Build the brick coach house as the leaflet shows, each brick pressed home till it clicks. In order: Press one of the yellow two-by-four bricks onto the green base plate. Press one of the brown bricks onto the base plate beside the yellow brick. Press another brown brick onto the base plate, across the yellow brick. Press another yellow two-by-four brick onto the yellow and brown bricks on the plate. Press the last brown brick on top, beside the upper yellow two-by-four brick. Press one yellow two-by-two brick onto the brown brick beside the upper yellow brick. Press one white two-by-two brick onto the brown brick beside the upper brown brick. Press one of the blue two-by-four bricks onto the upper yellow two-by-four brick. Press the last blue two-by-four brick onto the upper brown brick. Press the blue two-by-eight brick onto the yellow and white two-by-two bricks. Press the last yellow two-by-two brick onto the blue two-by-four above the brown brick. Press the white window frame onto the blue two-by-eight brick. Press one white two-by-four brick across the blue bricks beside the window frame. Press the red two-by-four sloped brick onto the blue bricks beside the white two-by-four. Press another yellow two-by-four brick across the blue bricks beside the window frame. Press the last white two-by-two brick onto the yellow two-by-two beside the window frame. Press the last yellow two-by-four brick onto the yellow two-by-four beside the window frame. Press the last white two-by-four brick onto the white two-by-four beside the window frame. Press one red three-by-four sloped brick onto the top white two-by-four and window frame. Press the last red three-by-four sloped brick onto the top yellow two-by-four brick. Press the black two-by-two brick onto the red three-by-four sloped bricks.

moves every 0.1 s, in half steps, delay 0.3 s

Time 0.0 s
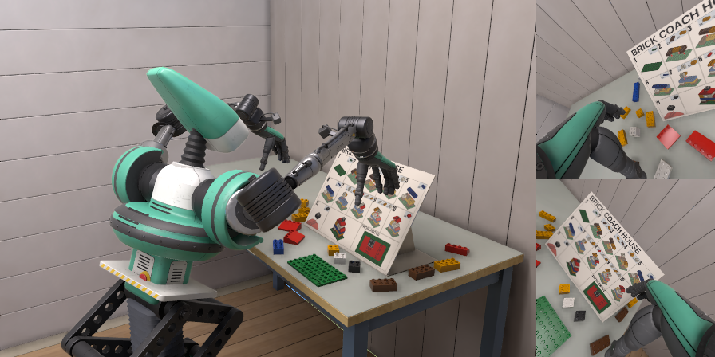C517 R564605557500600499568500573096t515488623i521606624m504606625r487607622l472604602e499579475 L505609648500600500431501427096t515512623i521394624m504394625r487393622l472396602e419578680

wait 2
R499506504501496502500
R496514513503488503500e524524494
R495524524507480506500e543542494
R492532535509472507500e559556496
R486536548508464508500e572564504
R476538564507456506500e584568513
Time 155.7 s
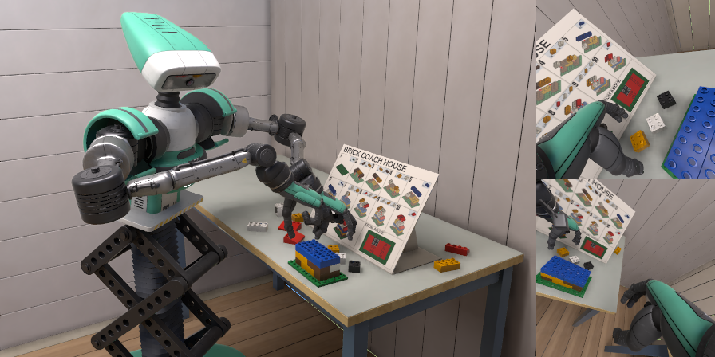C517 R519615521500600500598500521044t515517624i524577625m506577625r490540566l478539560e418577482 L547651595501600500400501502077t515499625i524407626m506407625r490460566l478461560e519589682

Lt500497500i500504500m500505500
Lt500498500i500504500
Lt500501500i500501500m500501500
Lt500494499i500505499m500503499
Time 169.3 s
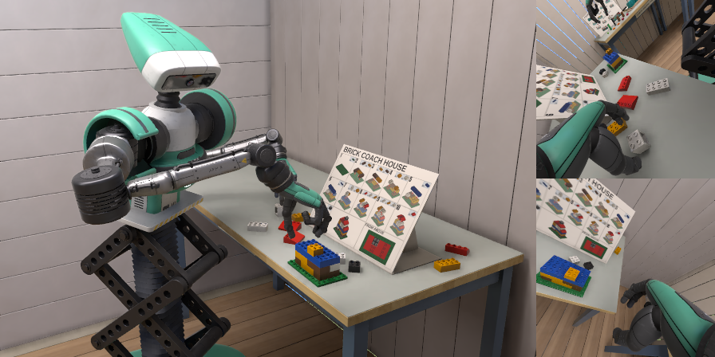C517 R519614521500600500598500521044t515517624i524577625m506577625r490540566l478539560e418577482 L510649676500600500469500595067t515494625i524413626m506413625r490460566l479461559e426619704

L499540502t500489500i500511500m500512500
L502528501500498500500t500490500i500512500m500512500
L500516500t500490500i500513500m500512500
L500506500t500490500m500505500
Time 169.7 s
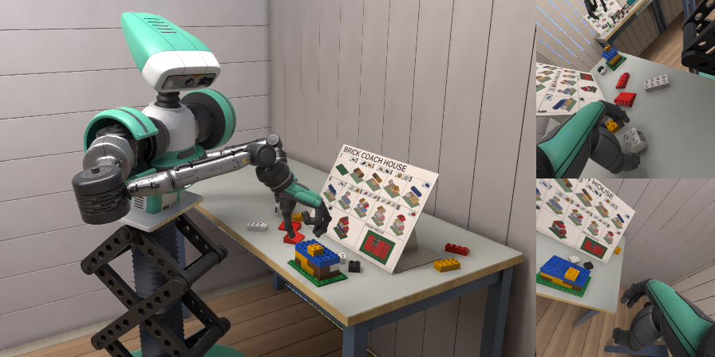C517 R519614521500600500598500521044t515517624i524577625m506577625r490540566l478539560e418577482 L510655677500600500469500595052t515487625i524420626m506421625r490460566l479461559e425620703

Lt500490500i500507500m500502500
Lt501493498i499505498m500505498r500500499
Lt502477493i498512496m500513495r500500497l500499498
Lt504465485i497519493m499519492
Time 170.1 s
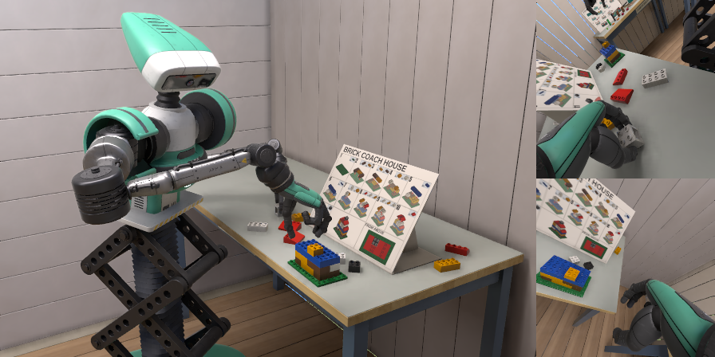C517 R519614521500600500598500521044t515517624i524577625m506577625r490540566l478539560e418577482 L510659677500600500468500595029t515477625i524433626m506433626r490460566l479461559e424621702

Lm499517492r500500497l501500497
Lt504462484i497521492m499520491r500500497l501500498
L500494500l501500498
L500482500i498521493r499500497l500500498
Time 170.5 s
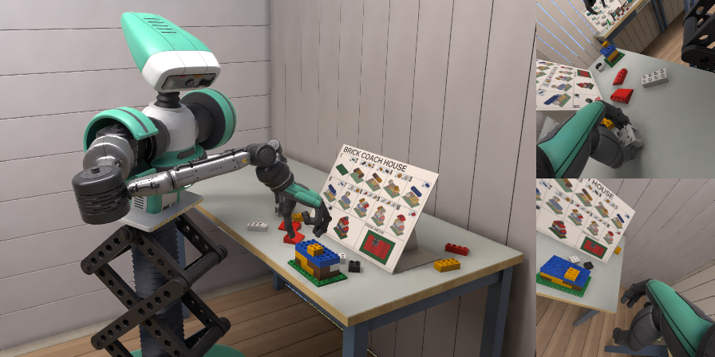C517 R519615521500600500598500521044t515517624i524577625m506577625r490540566l478539560e418577482 L510659677500600500468500595026t515475625i524434626m507434625r490459564l479460558e424621702

L503470488500502500500t504465486i498520493m498519492l500500498
L506460471500504500500t504467487i498518494m498518493r500500497l500500498
L512454443500506500500t504469489i497517495m498517494r500499497l500499498
L520450416500510500500t504471490i498516495m499515494l500499498
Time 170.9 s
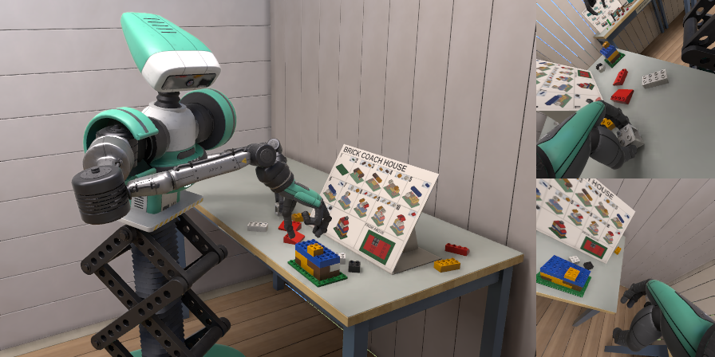C517 R519614521500600500598500521044t515517624i524577625m506577625r490540566l478539560e418577482 L510658677500600500468500595025t515475624i523435625m507435625r490460561l479460555e424621703

L526450395500510500500t503472490i498515495
L531450384498508499500t502474491i498514495m500514494r500499499l500499499
L534452381t502475492i498514496m500513495l500499499
L538454380498498499500i499513496r500499499
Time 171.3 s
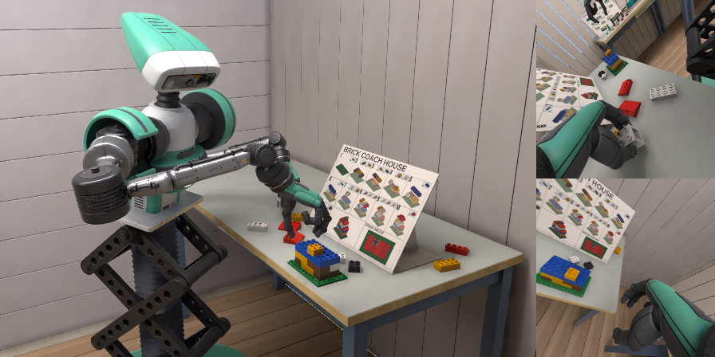C517 R519614521500600500598500521044t515517624i524577625m506577625r490540566l478539560e418577482 L513649667500600500472500596026t515475624i524435626m505435626r490459558l479460552e431621705

L541456378500494500500t503473492i499514496r499499499
L544458380500490500500
L546462380498486499500r500499499e640476482
L544466381497484497500e630484460
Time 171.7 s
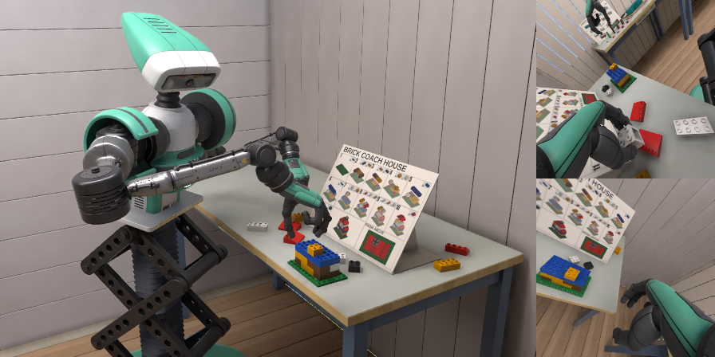C517 R519614521500600500598500521044t515517624i524577625m506577625r490540566l478539560e418577482 L519639643500600500475500597026t515476624i524435626m506435626r490458557l478458551e452621710

L541472378497486497500e619500432
L537476375496486499500e606518405
L535482369498488499500e593528383
L530488365498488499500e578528372
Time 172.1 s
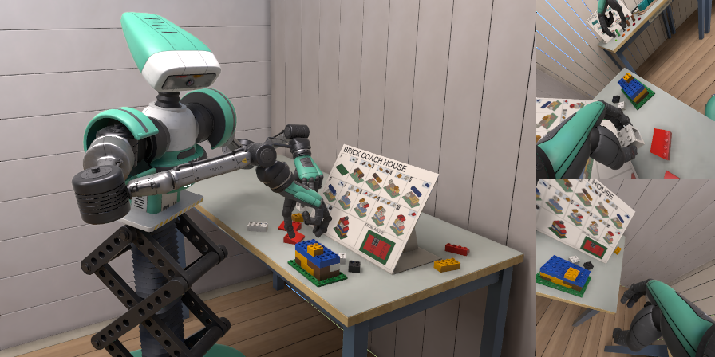C517 R519614521500600500598500521044t515517624i524577625m506577625r490540566l478539560e418577482 L528632619499600501468499595026t515476625i525435626m506435626r490457556l478458551e480616707

L523494367498490499500
L519500374498490499500
L515508390499492498500
L512514408
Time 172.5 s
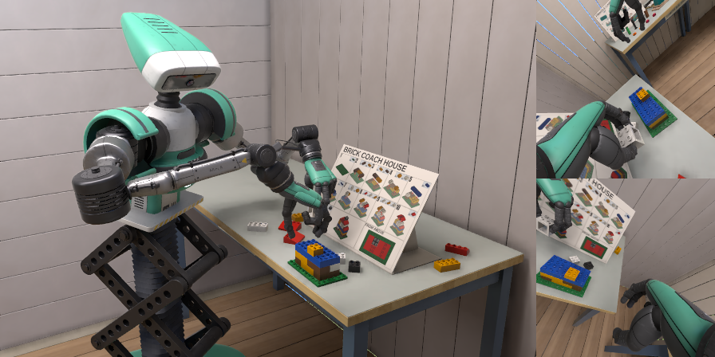C517 R519615521500600500598500521044t515517624i524577625m506577625r490540566l478539560e419577482 L534628594499600500460500592026t515476625i525435626m506435626r490457556l478458551e499620685

L506518433499496498500
L505520460
L501516482
hold
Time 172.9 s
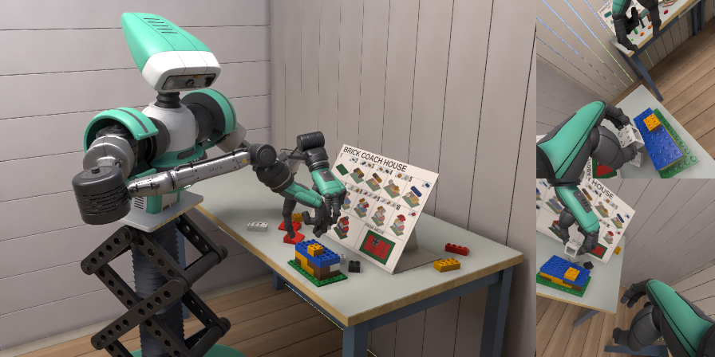C517 R519615521500600500598500521044t515517624i524577625m506577625r490540566l478539560e419577482 L537629572500600500455500589026t515476625i525435626m506435626r490457556l478458551e506622665

hold
L500500500
hold
hold
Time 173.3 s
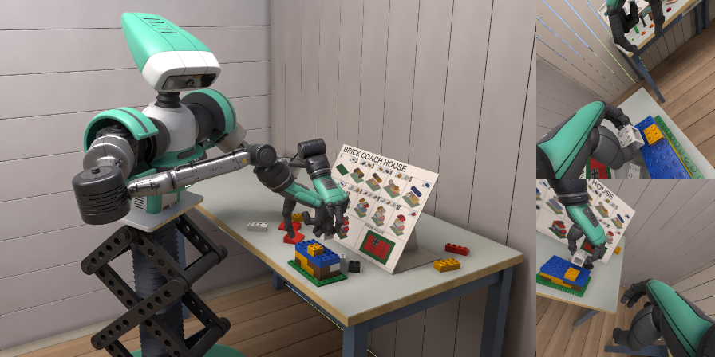C517 R519615521500600500598500521044t515517624i524577625m506577625r490540566l478539560e418577482 L538632566500600500454500589026t515476625i525435626m506435626r490457556l478458551e506622661

hold
L502512501498500501500
L502524499
L502530499
L501526498500502500500
L498524499
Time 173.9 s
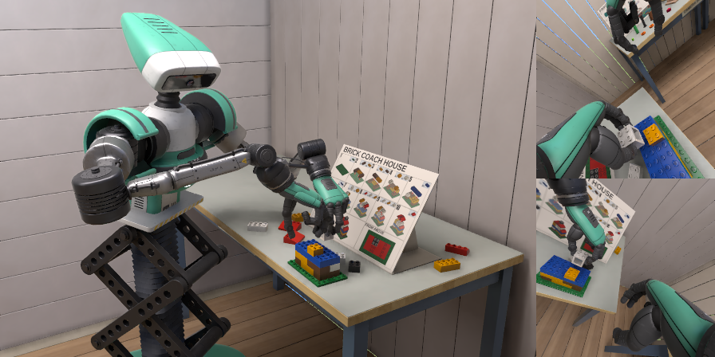C517 R519615521500600500598500521044t515517624i524577625m506577625r490540566l478539560e418577482 L538633566500600499454501589026t515476625i525435626m506435626r490457556l478458551e506623661

L496522499
L496516499
L498510499
L498506499
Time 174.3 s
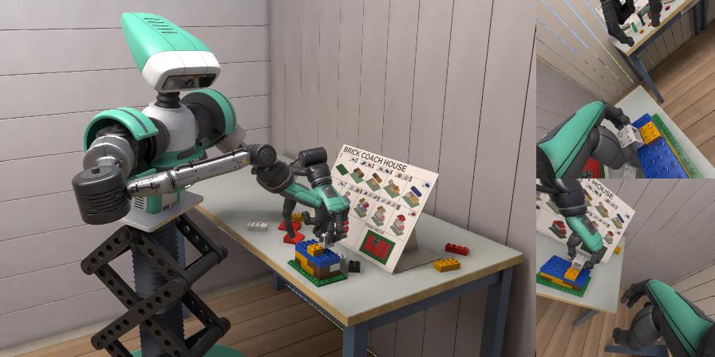C517 R519615521500600500598500521044t515517624i524577625m506577625r490540566l478539560e418577482 L538639566500600499455501589026t515476625i525435626m506435626r490457556l478458551e504624662

L500506500
hold
hold
hold
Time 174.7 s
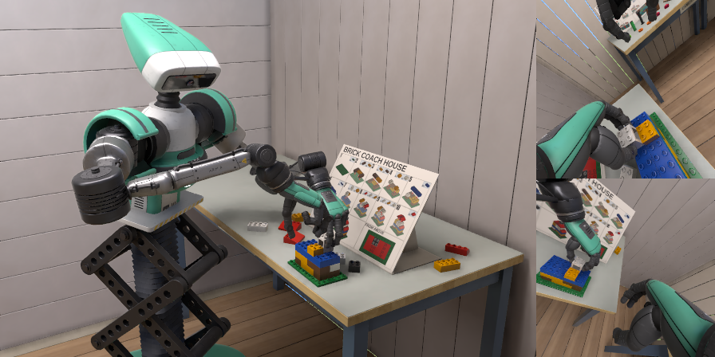C517 R519615521500600500598500521044t515517624i524577625m506577625r490540566l478539560e418577482 L538641566500600499455501589026t515476625i525435626m506435626r490457556l478458551e503625663

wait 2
L500502500
L500498500
L500496500
L498496501
hold
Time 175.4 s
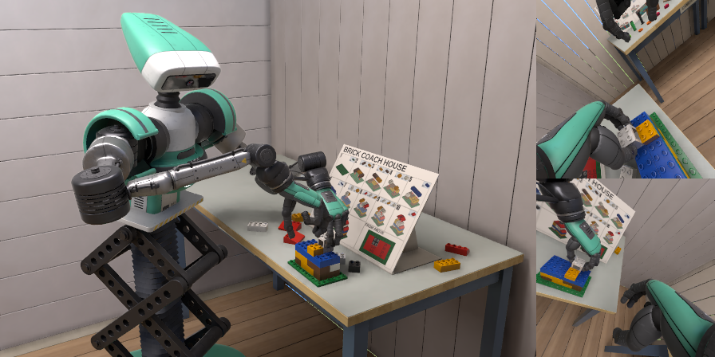C517 R519615521500600500598500521044t515517624i524577625m506577625r490540566l478539560e418578482 L538641566500600499455501589026t515476624i525435626m506435626r490457556l478458551e503625663

hold
L500502500
L500504500
L500508500
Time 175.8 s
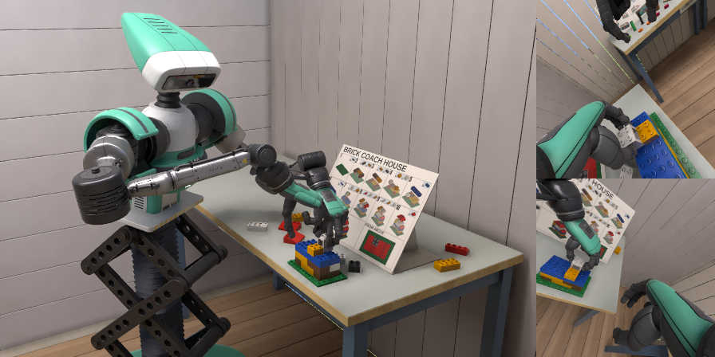C517 R519615521500600500598500521044t515517624i524577625m506577625r490540566l478539560e418578482 L537641566500600499455501589026t515476625i525435626m506435626r490457556l478458551e503625663

L499510502
L499514502
L500518500
L500520500t504472491i497514495m500514494
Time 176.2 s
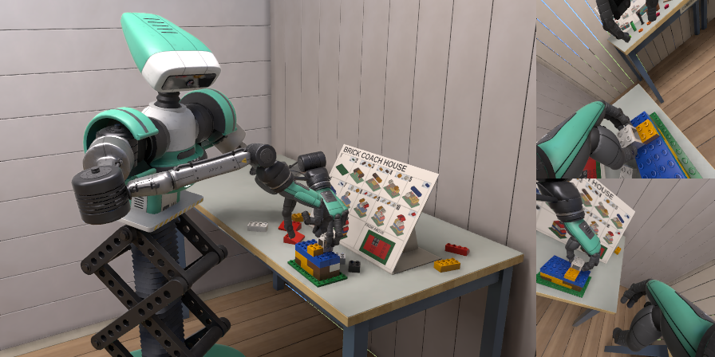C517 R519614521500600500598500521044t515517624i524577625m506577625r490540566l478539560e418577482 L538641566500600498455502589026t515476625i524435626m506435626r490457556l478458551e503625663

L500522500t504471490
L500520500i497514495
Lt504468489i498515495m499514494
Lt505464487i498516495m498515494
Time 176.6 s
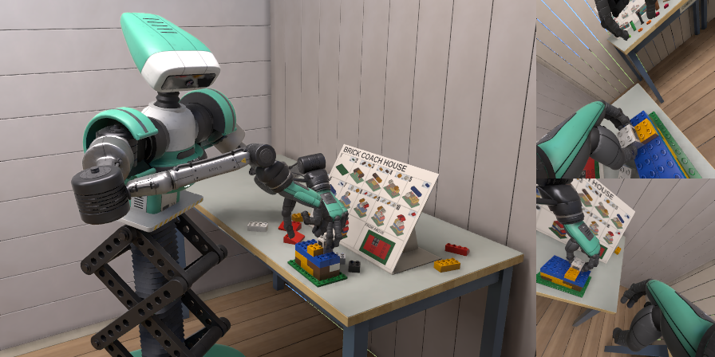C517 R519614521501600500598499521044t515517624i524577625m506577625r490540566l478539560e418577482 L537642566500600498455502589026t515476624i524436625m507436625r490457556l478458551e502626663

Lt505462485i498517494m498516493
Lt505463486
R502498499 Lt504472491i498513496m500512495
R502484499 L499508502t501490498i499504499m500504499
R502468499500498500500 L499500502t500501500i500499500m500499500
R504446499500500500500 L500498500t500501500i500499500m500499500
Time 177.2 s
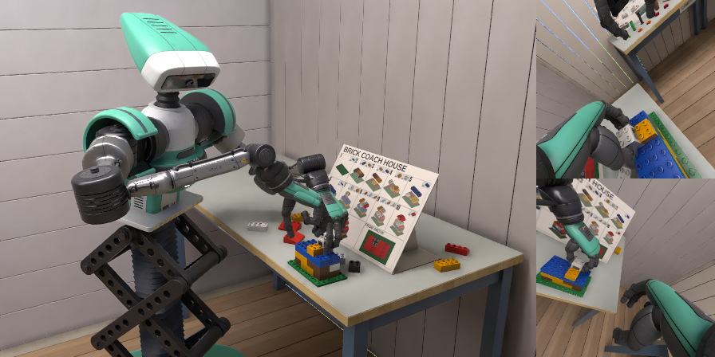C517 R519614521501600500598499521044t515517624i524577625m506577625r490540566l478539560e418578482 L537643566500600498455502589026t515476624i523436625m506436625r490457556l478458551e502626664

R504434499500502500500 L500492500t500502500i500499500m500499500
R502432501 L499466502t500502500i500498500m500498500
R498444499 L498440508t500504500i500493500m500493500r500501501l500501501
R498462501 L488434534500508500500t500508500i500488500m500488500r500501502l500500503
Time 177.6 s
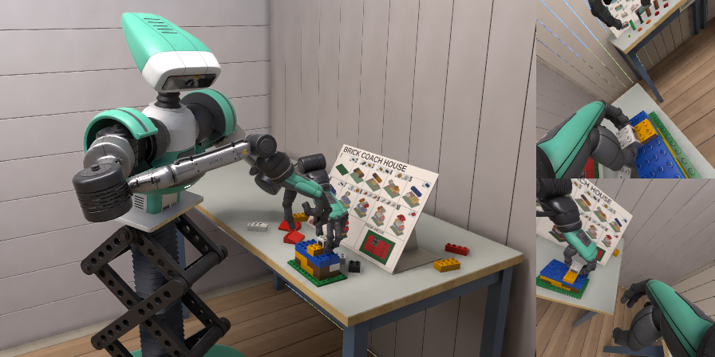C517 R519607521501600500598499522044t515517624i524577625m506577625r490540566l478539560e419576482 L537643566500600499455501589030t515479625i523434625m506434625r490457556l478458551e503626663

R498480499 L476450570501518498500t500512500i500484500m500484500r500502506l500501503
R498492501 L467468603501526498500t500512500i500485500m500485500r500501504l501502506
L459478622501530498500t500507500
L455484629502532499500r500502503l500500503
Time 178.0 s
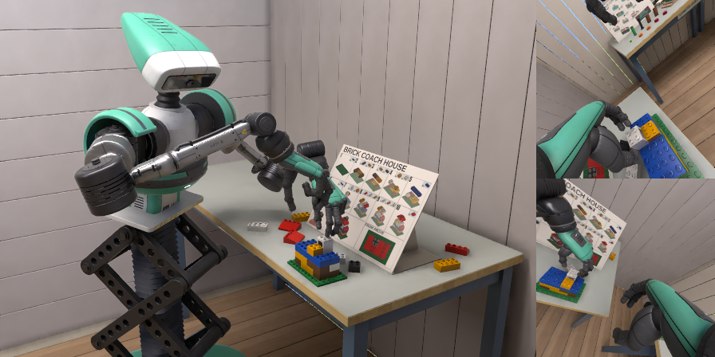C517 R519597521501600500598499521044t515517624i524577625m506577625r490540566l478539560e421573482 L536632570500600499458501591045t515485625i523425626m506425625r490458557l478459553e505623664

L455486629503532497500r500502503l500500502
L456488627503532497500r500501503e434456623
L455488629502534499500r500500502e420454614
L455488629502534499500l501500501e405468594
